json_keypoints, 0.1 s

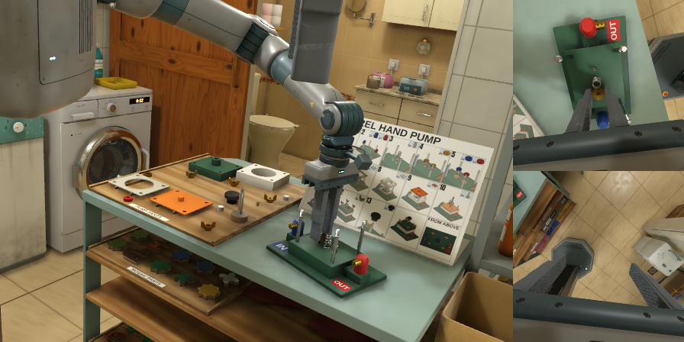R 435 -290 496, 0 0 -100, 0 -100 0, 128. L 560 306 68, 0 0 -100, -74 -67 0, 25. Camera 411 -687 530, -1 95 -32, 99 5 11
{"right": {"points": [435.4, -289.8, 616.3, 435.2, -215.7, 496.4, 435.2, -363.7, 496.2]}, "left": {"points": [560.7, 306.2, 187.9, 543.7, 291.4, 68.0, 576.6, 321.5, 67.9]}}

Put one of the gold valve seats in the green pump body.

{"right": {"points": [435.3, -289.8, 616.3, 435.2, -215.5, 496.5, 435.0, -363.5, 496.2]}, "left": {"points": [560.7, 305.8, 181.0, 545.9, 293.1, 61.0, 574.5, 319.2, 61.0]}}
